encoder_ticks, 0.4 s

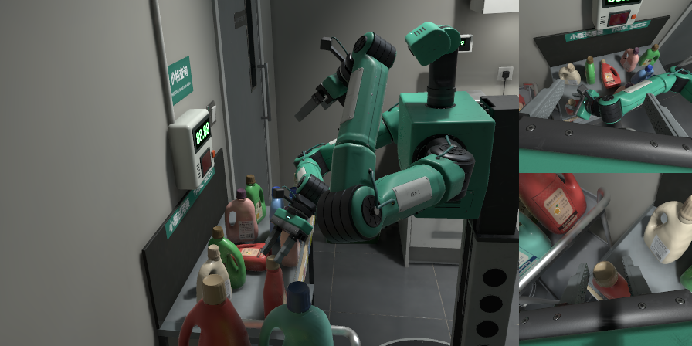R joints 66 -6 -81 96 -151 71 53, 507 293 1027, 50 56 -66, 73 -68 -1, 47. L joints 99 55 -30 132 -78 106 51, 390 231 1407, 66 -34 -67, -47 -89 -1, 110. Torso joints 690. Base. Camera 308 1362 1716, 18 -91 -38, -98 -17 -7
2797,1977,1121,3145,328,2857,2655,47,3176,2678,1703,3549,1163,3251,2631,110,690,0,0,2048

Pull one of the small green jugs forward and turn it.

2847,1993,1140,3167,312,2994,2793,68,3176,2678,1703,3549,1163,3251,2631,110,690,0,0,2048
